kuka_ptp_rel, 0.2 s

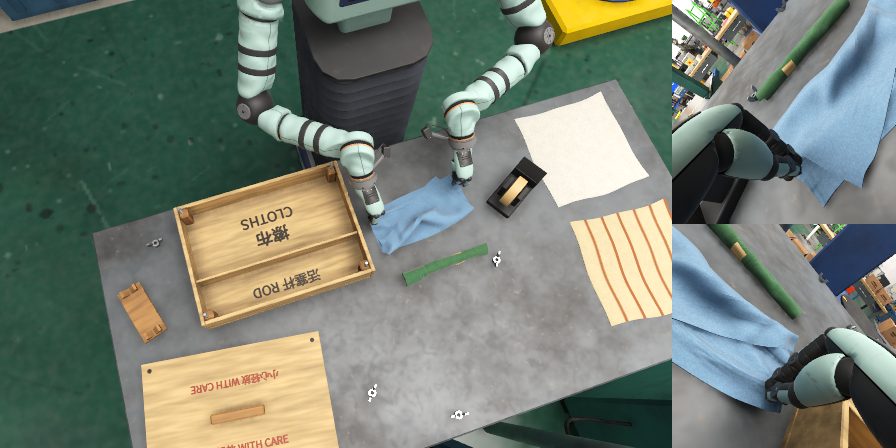R joints 24 24 -34 103 34 -89 68, 483 -131 884, 4 1 -100, 100 5 4, 0, tips 12 35 105, 18 40 105, 3 42 105. L joints 37 33 -56 106 39 -94 97, 462 101 884, 4 0 -100, -100 -2 -4, 0, tips 12 -37 105, 17 -41 105, 3 -36 105. Torso joints 338. Base. Camera 848 -361 2091, -29 10 -95, 31 95 1

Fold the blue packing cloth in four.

R: PTP_REL {A1 0.44, A2 0.59, A3 -0.43, A4 1.12, A5 0.61, A6 -1.17, A7 1.16}
L: PTP_REL {A1 0.09, A2 0.44, A3 0.39, A4 1.07, A5 0.35, A6 -0.37, A7 -0.17}
L: SET_thumb({thumb_x -0.1, thumb_y 6.0, thumb_z 1.8})
L: SET_index({index_x 0.9, index_y -4.0, index_z 1.5})
L: SET_middle({middle_x -0.2, middle_y -3.5, middle_z 0.6})
